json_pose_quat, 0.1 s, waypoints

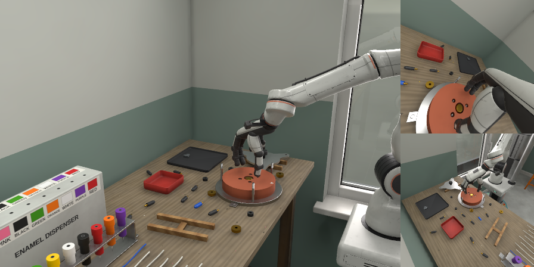R 529 65 95, 0 -1 -100, 85 -53 1, 84, tips 21 14 177, 34 119 178, 9 119 178, -14 57 94, -30 55 85. Base. Camera 46 1217 648, 48 -81 -33, -86 -50 -1
{"arm": {"position": [0.529, 0.065, 0.095], "rotation": [0.005, 0.874, 0.486, -0.001], "gripper": 0.084, "thumb": [0.021, 0.014, 0.177], "index": [0.034, 0.119, 0.178], "middle": [0.009, 0.119, 0.178], "ring": [-0.014, 0.057, 0.094], "little": [-0.030, 0.055, 0.085]}, "base": [0.000, 0.000, 0.000]}

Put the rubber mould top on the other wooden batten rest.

{"arm": {"position": [0.529, 0.069, 0.094], "rotation": [-0.001, 0.874, 0.486, -0.001], "index": [0.034, 0.120, 0.178], "middle": [0.009, 0.120, 0.178], "ring": [-0.014, 0.057, 0.093], "little": [-0.030, 0.055, 0.084]}}
